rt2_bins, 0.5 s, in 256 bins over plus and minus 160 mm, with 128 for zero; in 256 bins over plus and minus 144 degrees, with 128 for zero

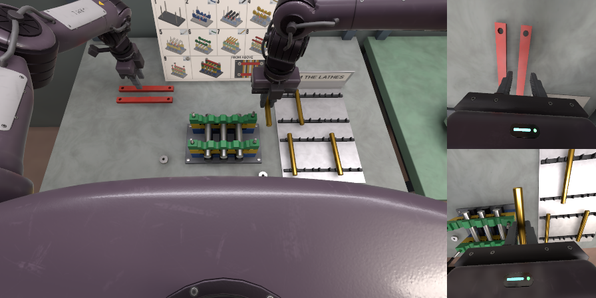R 465 -127 159, 0 0 -100, 1 -100 0, 15. L 636 311 49, -1 0 -100, 100 1 -1, 38. Base. Head 0 68. Camera 116 1 670, 37 0 -93, 0 -100 0

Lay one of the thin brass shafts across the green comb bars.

0 98 220 128 128 128 128 255 130 131 127 128 128 128 168 128 128 128 128 128
